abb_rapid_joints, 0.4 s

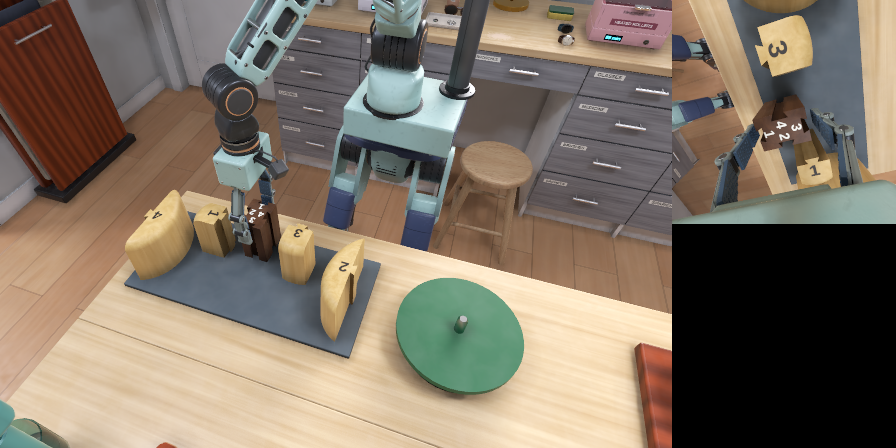R joints -2 28 -26 110 17 46 55, 462 -147 101, 0 0 -100, 100 5 0, 90. Torso joints 385. Base. Camera 933 223 715, -62 -26 -74, -38 92 0
MoveAbsJ [-2.2,28.2,-25.8,109.9,16.7,45.6,54.5], vmax, fine, tool0;
g_MoveTo 90.1;
Set_torso [384.6];
Set_base [0.0,0.0,0.0];

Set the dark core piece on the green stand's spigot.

g_MoveTo 44.6;
Set_base [0.0,-0.1,0.0];
